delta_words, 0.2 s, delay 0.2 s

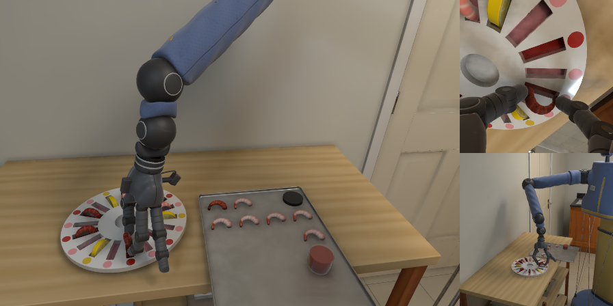R -204 520 524, -26 96 -13, 58 5 -81, 82, tips 0 -23 176, 15 124 157, -15 39 179. Base. Camera 567, 2 49 87, 100 -3 0

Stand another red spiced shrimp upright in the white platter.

R left 3 down 5 near 1 ccw 1 close 15t500505498i500502498m500491499 B500500500
